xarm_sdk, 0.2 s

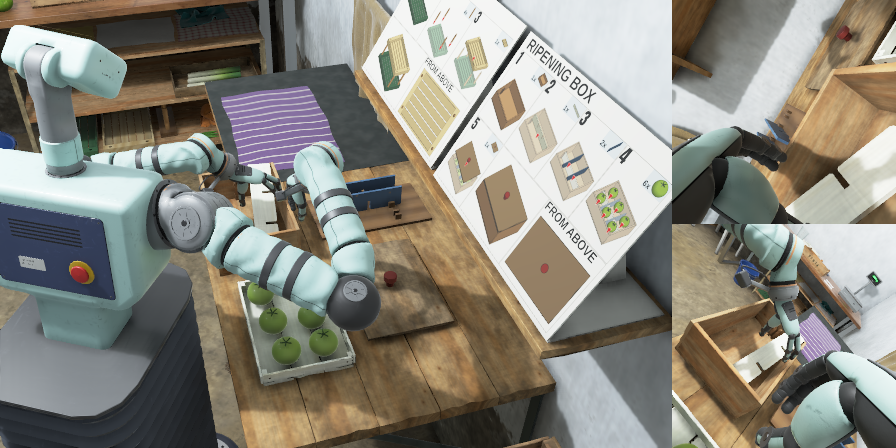R 286 -339 220, 0 0 -100, 82 58 1, 24, tips 13 21 104, 18 57 105, 3 58 105. L 451 -192 105, 24 -11 -96, -36 91 -20, 74, tips 13 4 105, 18 -83 106, 3 -83 105. Base. Camera -846 -709 1149, 75 19 -63, 24 -97 0
right.set_servo_cartesian([286.1, -339.5, 219.7, 179.7, 0.0, 125.2])
right.set_gripper_position(255)
right.move_thumb(12.7, 20.7, 104.4)
right.move_index(17.9, 57.3, 105.1)
right.move_middle(3.4, 57.8, 105.1)
left.set_servo_cartesian([450.8, -191.6, 105.2, -168.4, 10.2, -156.1])
left.set_gripper_position(785)
left.move_thumb(12.8, 4.3, 104.8)
left.move_index(17.7, -82.9, 105.7)
left.move_middle(3.5, -82.6, 105.2)
base.move(0.0, 0.0, 0.0)

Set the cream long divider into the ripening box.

right.set_servo_cartesian([286.1, -339.6, 219.7, 179.7, 0.0, 125.2])
right.set_gripper_position(249)
right.move_thumb(12.6, 20.5, 104.1)
right.move_index(17.9, 57.3, 105.0)
right.move_middle(3.3, 57.3, 105.1)
left.set_servo_cartesian([451.6, -191.6, 89.0, -168.4, 10.2, -156.1])
left.set_gripper_position(786)
left.move_thumb(12.9, 4.4, 104.8)
left.move_index(17.7, -83.0, 105.7)
left.move_middle(3.4, -82.9, 105.2)
